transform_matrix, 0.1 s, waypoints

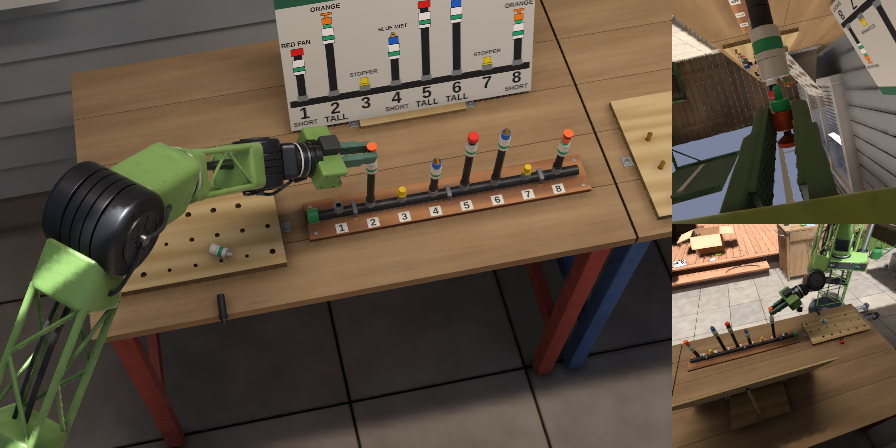R 1077 -323 220, 61 -71 -36, 76 65 0, 15. Base. Camera 92 -615 1736, 47 18 -87, 33 -94 -1
matrix: -0.229 0.756 0.613 1.077 0.271 0.654 -0.706 -0.323 -0.935 0.005 -0.355 0.220; gripper: 0.015
base: 0.000 0.000 0.000

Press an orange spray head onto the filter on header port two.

matrix: -0.229 0.756 0.613 1.077 0.271 0.655 -0.706 -0.323 -0.935 0.004 -0.355 0.219; gripper: 0.000
